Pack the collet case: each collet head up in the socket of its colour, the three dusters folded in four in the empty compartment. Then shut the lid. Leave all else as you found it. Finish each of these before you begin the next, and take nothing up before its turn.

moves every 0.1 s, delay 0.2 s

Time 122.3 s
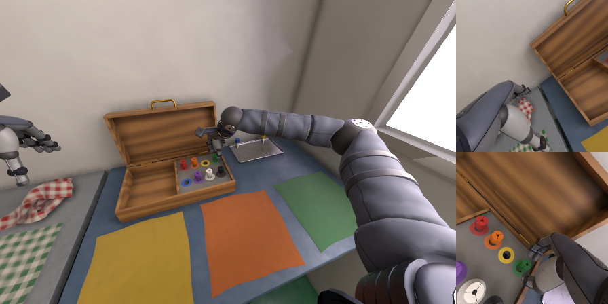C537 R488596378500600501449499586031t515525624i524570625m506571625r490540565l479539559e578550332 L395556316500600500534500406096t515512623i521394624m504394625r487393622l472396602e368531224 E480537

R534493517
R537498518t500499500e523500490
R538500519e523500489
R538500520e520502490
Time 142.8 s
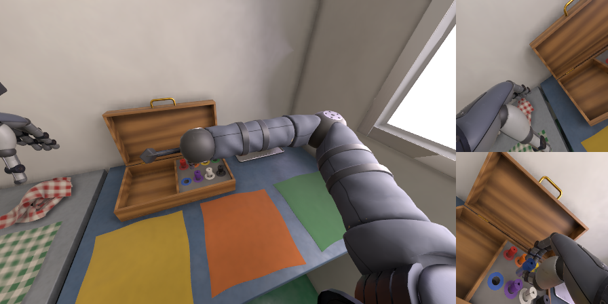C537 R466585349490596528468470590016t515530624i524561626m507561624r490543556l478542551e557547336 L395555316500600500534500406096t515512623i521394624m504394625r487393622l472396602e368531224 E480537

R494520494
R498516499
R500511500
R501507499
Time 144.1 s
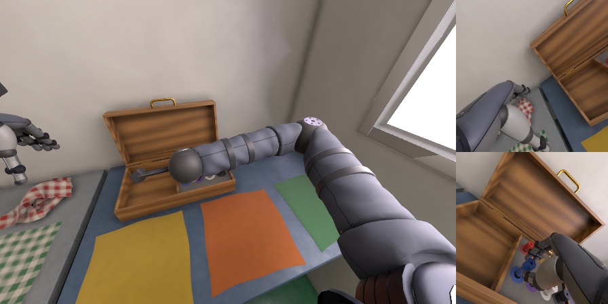C537 R462595346491597524468474591016t515530624i524561626m507561624r490543556l478542551e552553336 L395555316500600500534500406096t515512623i521394624m504394625r487393622l472396602e368531224 E480537

R500502500
R500503500
R500504500
R500505500
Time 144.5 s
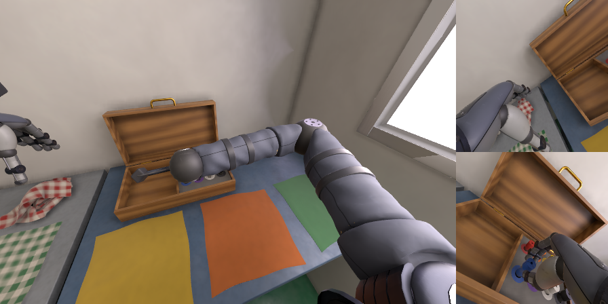C537 R462596347491597524468474591016t515530624i524561626m507561624r490543556l478542551e552553336 L395555316500600500534500406096t515512623i521394624m504394625r487393622l472396602e368531224 E480537

R500505500
R500505500
R500505500
R500505500
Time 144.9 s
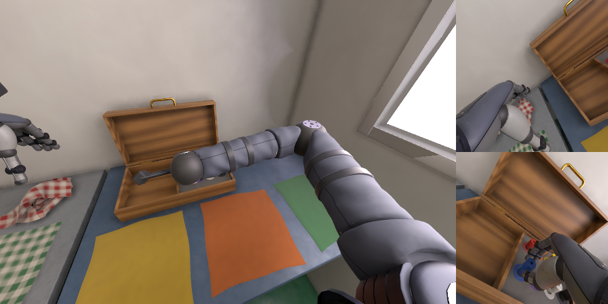C537 R462599347491597524468474591016t515530624i524561626m507561624r490543556l478542551e552555336 L395555316500600500534500406096t515512623i521394624m504394625r487393622l472396602e368531224 E480537

R501504500i498492497
R501503500
hold
R500501500
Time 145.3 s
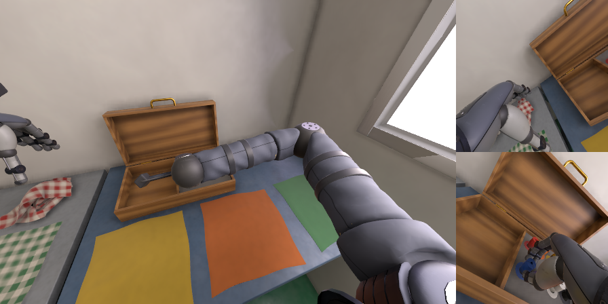C537 R462601347491597524468474591016t515530624i524561625m507561624r490543556l478542551e552556336 L395555316500600500534500406096t515512623i521394624m504394625r487393622l472396602e368531224 E480537

hold
hold
Rt501509498i499494499m500498500
Rt500503500i500498500m500499500
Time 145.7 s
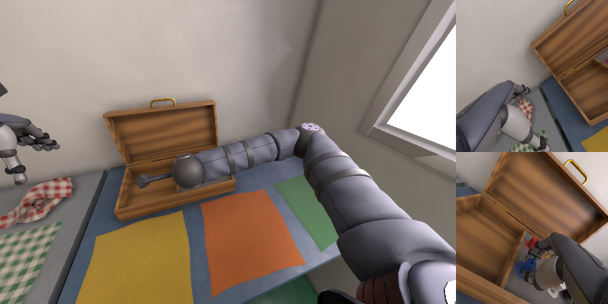C537 R462601347491597524468474591016t515530624i524561625m507561624r490543556l478542551e552556337 L395555316500600500534500406096t515512623i521394624m504394625r487393622l472396602e368531224 E480537

R500500500t500499500i500501500m500501500
Rt500497500i500502500m500502500
Rt500497499i500503499m500503499
Rt500496500i500504500m500504500
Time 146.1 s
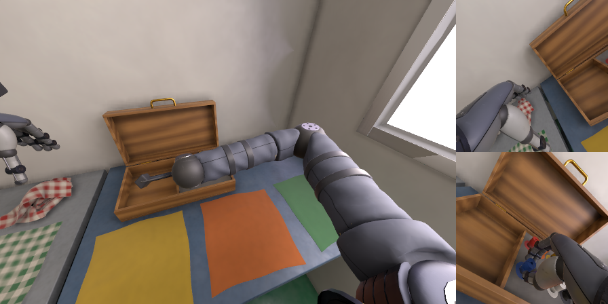C537 R462601347491597524468474591020t515528625i524563626m507562625r490543556l478542551e552556337 L395555316500600500534500406096t515512623i521394624m504394625r487393622l472396602e368531224 E480537

Rt500493500i500509500m500509500r500500503l500499504
Rr500499503l500499503
Rm500506501r500498507l501498506
Rr500499503l501500503
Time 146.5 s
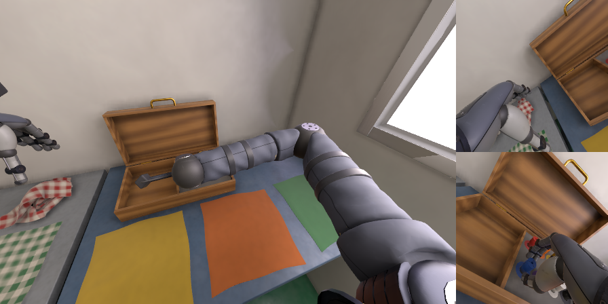C537 R462601347491597524468474591034t515522625i524571626m507570625r490542558l478541553e552556337 L395555316500600500534500406096t515512623i521394624m504394625r487393622l472396602e368531224 E480537

Rl500500503
Rr500500502l500500502
hold
hold
R500499500r500500502l501500501
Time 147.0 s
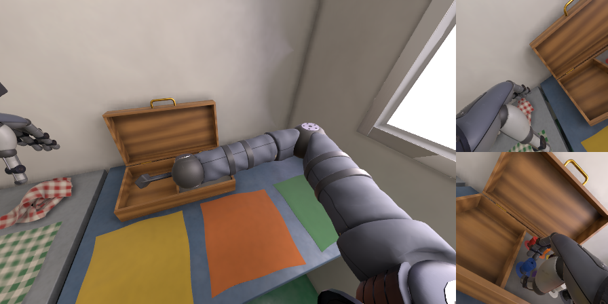C537 R462601347491597524468474591038t515520624i524573626m507573626r490541563l478540558e552556337 L395555316500600500534500406096t515512623i521394624m504394625r487393622l472396602e368531224 E480537

Rr500500502
hold
Rl500499501
Rr500499501
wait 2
R500495500t500498500i500502500m500503500
R500490500e501491500
R500485500
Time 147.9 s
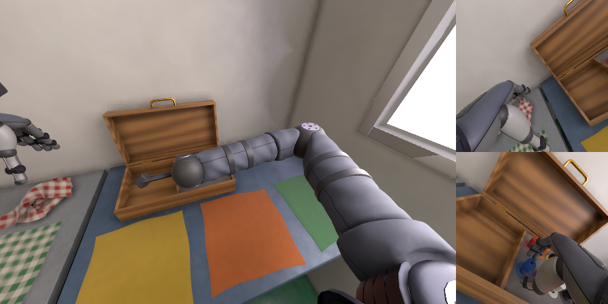C537 R462601347491597524468474591038t515520624i524573626m507573626r490540566l478539560e552556336 L395555316500600500534500406096t515512623i521394624m504394625r487393622l472396602e368531224 E480537

R501481499
R503476499
R505474498499499499500
R508477498495496497500
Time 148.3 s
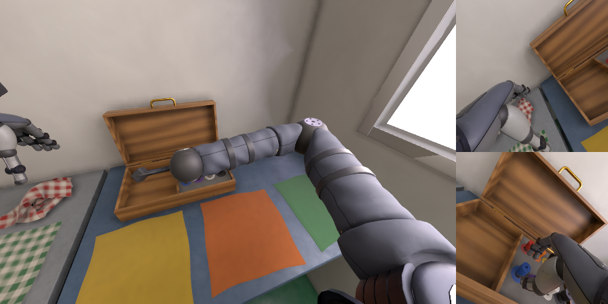C537 R462593346491597524468474591042t515519624i524575626m507575626r490540566l478539560e553551336 L395555316500600500534500406096t515512623i521394624m504394625r487393622l472396602e368531224 E480537

R510482498491492496500
R511485498489491495500
R511487498490492495500e515491498
R510489497492493496500e512490497
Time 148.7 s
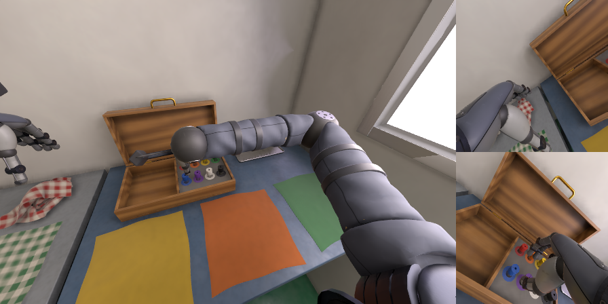C537 R466584345494599515460484590042t515518624i524575626m507575626r490540566l478539560e559546336 L395555316500600500534500406096t515512623i521394624m504394625r487393622l472396602e368531224 E480537

R509491497493494497500
R507494498494495498500
R504496499496497498500
R503498500
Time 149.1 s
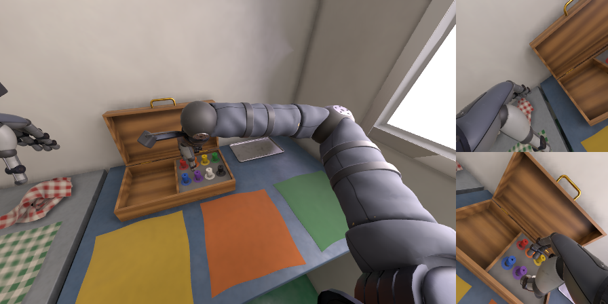C537 R470580344498600502450497587042t515518624i524575626m507575626r490540566l478539560e563544335 L394555316500600500534500406096t515512623i521394624m504394625r487393622l472396602e368531224 E480537

R501499500
hold
hold
R500499500e500499500 L500498500e500498500
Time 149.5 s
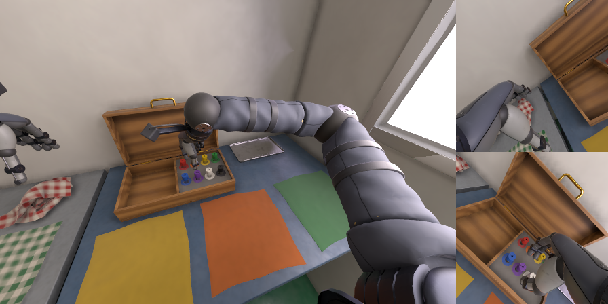C537 R471579343500600500449500586042t515518624i524575626m507575626r490540566l478539560e564543335 L395555316500600500534500406096t515512623i521394624m504394625r487393622l472396602e368531224 E480537

R500494500e500494500 L500494500e500493500
R500487500e500487500 L500487500e500486500
R500480499e500482500 L501481499e500481500
R500475499e500478500 L501475499e500479501
R500475500e500477500 L500474500e500478501
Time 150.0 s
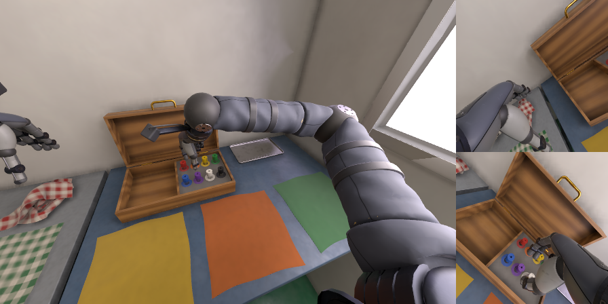C537 R471579343500600500449500586042t515518624i524575626m507575626r490540566l478539560e564543334 L394555316500600500534500406096t515512623i521394624m504394625r487393622l472396602e368531224 E480537

R500476500e501477500 L500476500e500477501
R500477500e501478500 L500477500e500477500
R500478500e501478500 L500478500e500478500
R500480500e501479500 L500479500e500479500
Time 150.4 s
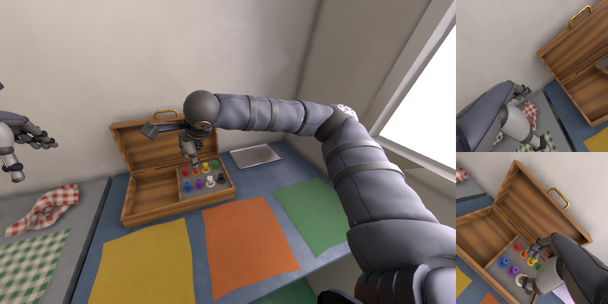C537 R471578343500600500449500586042t515518624i524575626m507575626r490540566l478539560e563542334 L395553316500600500534500406096t515512623i521394624m504394625r487393622l472396602e368529224 E480537

R500479500e501479500 L500479500e500479500
R500478500e501479500 L500479500e500478500
R500478500e501478500 L500478500e500478500
R500480499e501479500 L501479500e500479500
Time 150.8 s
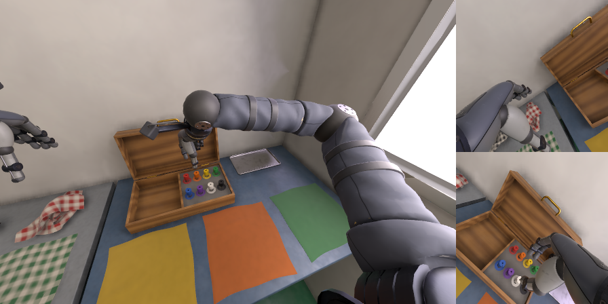C537 R471578343500600500449500586042t515518624i524575626m507575626r490540566l478539560e563542334 L394553316500600500534500406096t515512623i521394624m504394625r487393622l472396602e368529224 E480537

R500480500e501480500 L501480500e500480500
R500483500e501482500 L500484500e499481499
R500489500e501487500 L500490500e499485499
Re500494500
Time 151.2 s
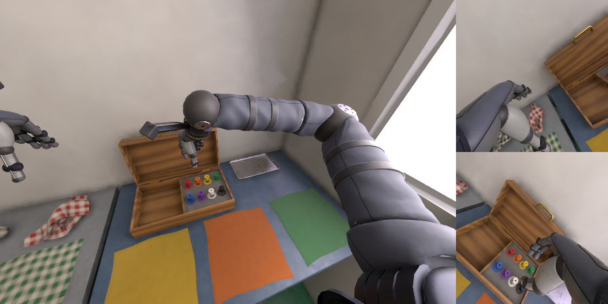C537 R471578343500600500449500586042t515518624i524575626m507575626r490540566l478539560e563543334 L395553316500600500534500406096t515512623i521394624m504394625r487393622l472396602e368530224 E480537

hold
hold
L500498500
hold
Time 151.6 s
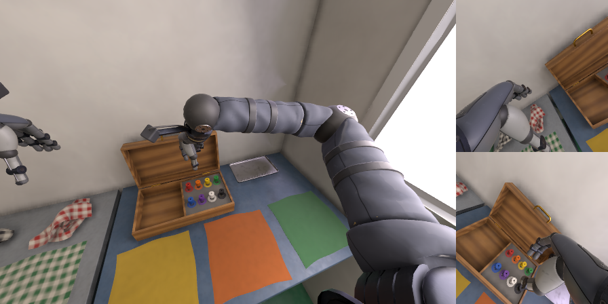C537 R471579343500600500449500586042t515518624i524575626m507575626r490540566l478539560e564543334 L395555316500600500534500406096t515512623i521394624m504394625r487393622l472396602e368531224 E480537

B498500500
B489500500
B474500500
B459500500
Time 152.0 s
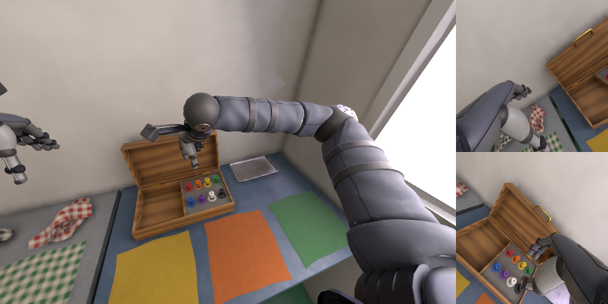C537 R471579343500600500449500586042t515518624i524575626m507575626r490540566l478539560e564543333 L395555316500600500534500406096t515512623i521394624m504394625r487393622l472396602e369531222 E480537

B450500500
B448500500
B452500500
B463500500
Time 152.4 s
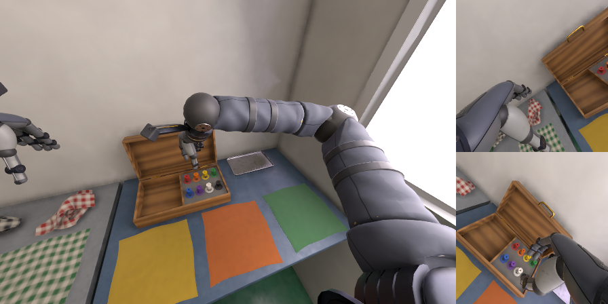C537 R471579343500600500449500586042t515518624i524575626m507575626r490540566l478539560e564543334 L395555316500600500534500406096t515512623i521394624m504394625r487393622l472396602e368531223 E480537

B479500500
hold
hold
hold
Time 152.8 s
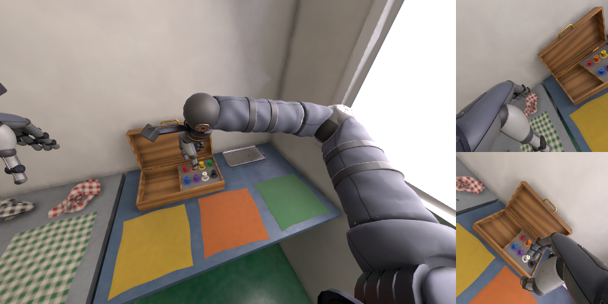C537 R471579344500600501449499586042t515518624i524575626m507575626r490540566l478539560e563543336 L395554316500600501534501406096t515512623i521394624m504394625r487393622l472396602e368531225 E480537

hold
hold
hold
hold
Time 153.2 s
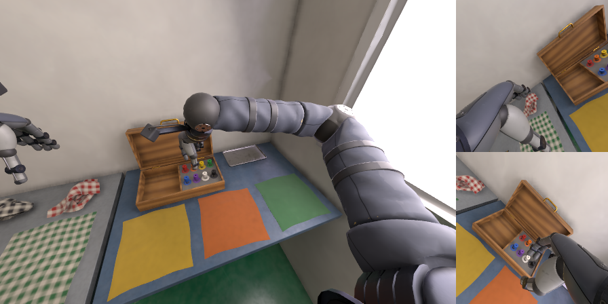C537 R471579343500600500449500586042t515518624i524575626m507575626r490540566l478539560e564543334 L395555316500600500534500406096t515512623i521394624m504394625r487393622l472396602e368531223 E480537

hold
E507505
E528520
E556540
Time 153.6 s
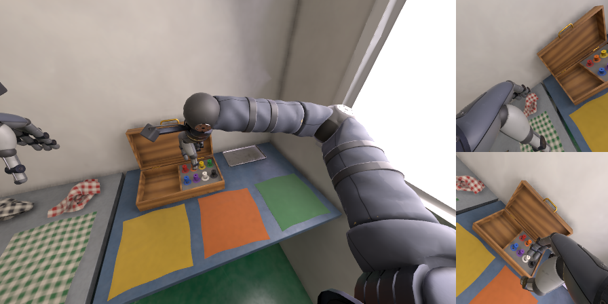C537 R471579343500600500449500586042t515518624i524575626m507575626r490540566l478539560e564543334 L395555316500600500534500406096t515512623i521394624m504394625r487393622l472396602e368531224 E480537

E574553
E571551
E547534
hold
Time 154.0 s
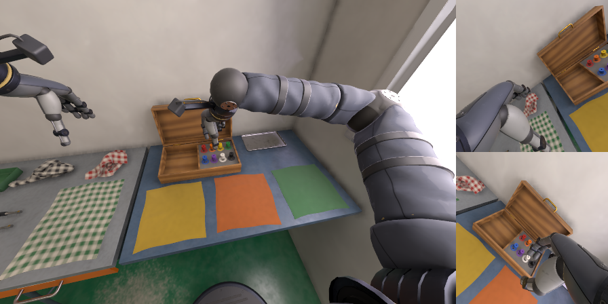C546 R498576349500600500470500595042t515518624i524575626m507575626r490540566l478539560e586540319 L417551339500600500512500401096t515512623i521394624m504394625r487393622l472396602e370527256 E493547

hold
hold
hold
hold
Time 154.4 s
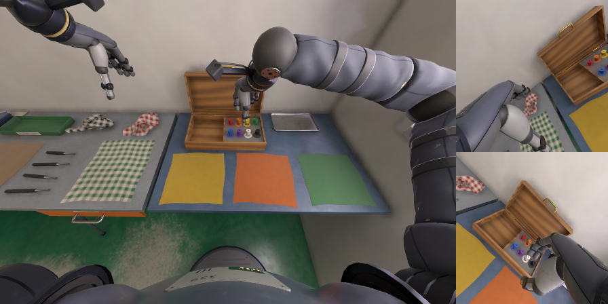C551 R511574349500600500481500598042t515518624i524575626m507575626r490540566l478539560e595539310 L430550350500600500501500400096t515512623i521394624m504394625r487393622l472396602e374526272 E500552

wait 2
Lr500502501
Li501500500m501500500r500525500l501510505
Li502500500m502500500r501555484l504540505
Lr502560458l507562484
Li502500500r502539446l506553457
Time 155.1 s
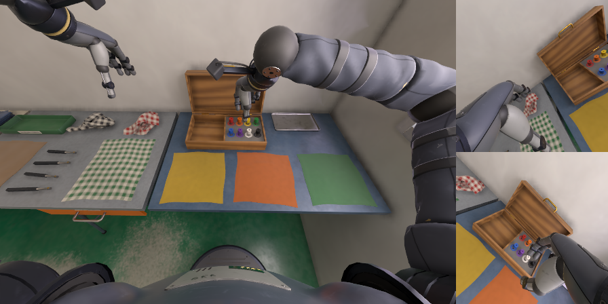C551 R512574349500600500482500598042t515518624i524575626m507575626r490540566l478539560e595539309 L430550350500600500500500400096t515512623i522395624m505394625r488421621l473409608e374526272 E500552

Ll503526456
Ll500503472
Lr501500495l500500493
Rt500501500i500499500m500499500 L500501499t500495501i500508501m500505500l501499496
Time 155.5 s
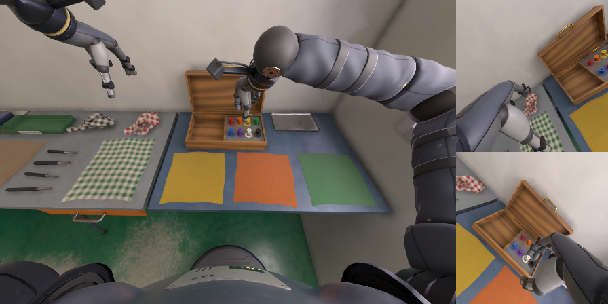C551 R512574349500600500482500598042t515518624i524575626m507575626r490540566l478539560e595539309 L430550350500600500500500400096t515512623i524395624m506394625r490460568l478462564e374526272 E500552

R499503497500499500500 L501505497500502500500t500488501i500515501m500512500r500500499
R497506495500498500500 L501509495500503500500i500514501m500512500
R495509493500497500500 L502513493500504500500t500487500i500511500m500512500l500500499
R494511491500495500500 L502518490500506500500t500487500i500511500m500512500
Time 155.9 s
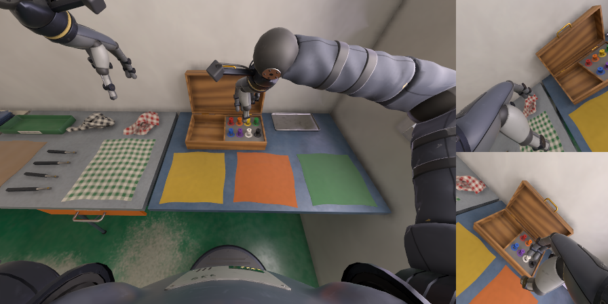C551 R511575348500600500480500598040t515519624i524574626m507575626r490540566l478539560e595539309 L431552349500600500498500400081t515502624i524408626m506404625r490460566l479461560e373527271 E500552

R493514488500494500500 L503523487500508500500t500486500i500511500m500512500
R492516486500494500500 L503527485500509500500t500487500i500511500m500512500
R490519484500493500500 L504530483500510500500t500490500i500505500m500511500
R489521482500492500500 L504532482500511499500t500497500i500505500m500505500
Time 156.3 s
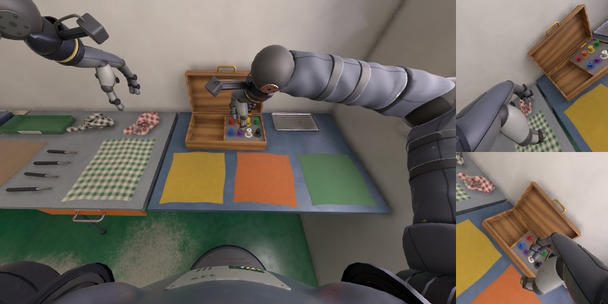C551 R509580344500600500473500596040t515519624i524574626m507575626r490540566l478539560e596541310 L432560344500600500489500401055t515489624i524419626m506416625r490460566l479461560e371531268 E500552

R489522481500491500500 L504534482500511499500t500498500m501504500
R488523481500491500500 L504534482499511500500t500499500
R488524481500491500500 L505533482499512500500t500489499i499506499m500506499r500500498l500500498
R488524480499491500500e495511503 L505533482500512500500t500497500i500502500m500502500r501500500l501500500
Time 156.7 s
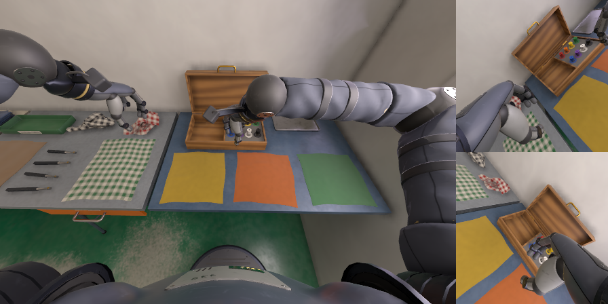C551 R503591335500600500460500592040t515519624i524574626m507575626r490540566l478539560e595548311 L434576336500600500471500404042t515482624i524426626m507425625r490460566l479461560e366541261 E500552

R488523480499491500500e496510503 L504534481500511500500t500501500i500499500m500499500r500500501
R488523480500491500500e495512503 L504534481500511500500t500504500m500498500l500500501e496509484
R488523481500491500500 L504534482500511499500
R489523481500490501500 L505532482500511499500t500501500
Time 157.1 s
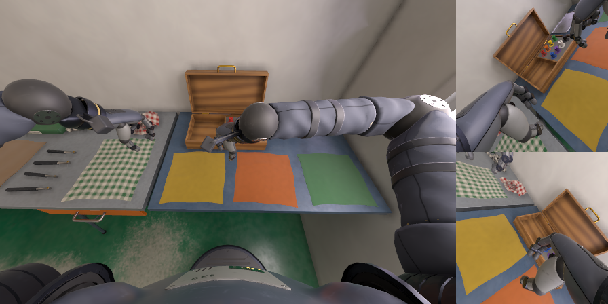C551 R498601327500600500448500585040t515519624i524574626m507575626r490540566l478539560e592553312 L436591328499600500454500411038t515480624i524427626m506426625r490460566l479461560e364546254 E500552

R490523482500489501500 L504533482500512500500
R491522484500489500500 L504531484500513500500
R492525486500492500500 L504529485500513500500
R492528487 L503527487500511500500
